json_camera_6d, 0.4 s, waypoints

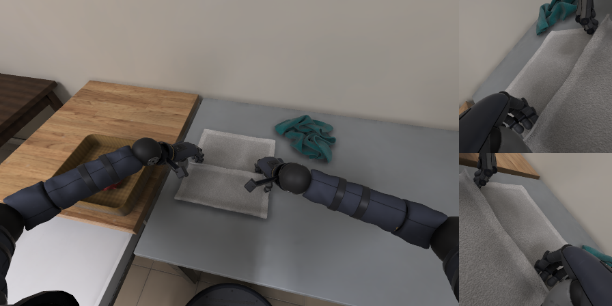R 111 93 713, -2 58 81, -24 -79 56, 49, tips 14 15 124, 21 79 125, 4 79 125, -12 80 122, -28 82 110. L -130 50 745, 4 58 81, -62 65 -44, 49, tips 15 -15 124, 21 -79 125, 4 -79 125, -12 -79 122, -27 -81 110. Base. Head 4 52. Camera 1447, 0 -62 -79
{"right": {"position": [0.111, 0.093, 0.713], "rotation": [-0.971, 0.185, -0.150, -0.237, -0.793, 0.561], "gripper": 0.049, "thumb": [0.014, 0.015, 0.124], "index": [0.021, 0.079, 0.125], "middle": [0.004, 0.079, 0.125], "ring": [-0.012, 0.080, 0.122], "little": [-0.028, 0.082, 0.110]}, "left": {"position": [-0.130, 0.050, 0.745], "rotation": [0.786, 0.484, -0.384, -0.617, 0.652, -0.441], "gripper": 0.049, "thumb": [0.015, -0.015, 0.124], "index": [0.021, -0.079, 0.125], "middle": [0.004, -0.079, 0.125], "ring": [-0.012, -0.079, 0.122], "little": [-0.027, -0.081, 0.110]}, "base": [0.000, 0.000, 0.000], "head": [0.069, 0.906]}

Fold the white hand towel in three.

{"right": {"position": [0.124, 0.044, 0.723], "rotation": [-0.987, 0.126, -0.099, -0.160, -0.814, 0.559], "gripper": 0.049, "thumb": [0.015, 0.016, 0.124], "index": [0.021, 0.079, 0.125], "middle": [0.004, 0.079, 0.125], "ring": [-0.012, 0.079, 0.122], "little": [-0.028, 0.081, 0.110]}, "left": {"position": [-0.119, 0.001, 0.756], "rotation": [0.832, 0.434, -0.346, -0.554, 0.694, -0.461], "gripper": 0.050, "thumb": [0.015, -0.015, 0.124], "index": [0.021, -0.078, 0.125], "middle": [0.004, -0.078, 0.125], "ring": [-0.012, -0.079, 0.122], "little": [-0.027, -0.081, 0.110]}, "base": [0.000, 0.000, 0.000], "head": [0.069, 0.904]}
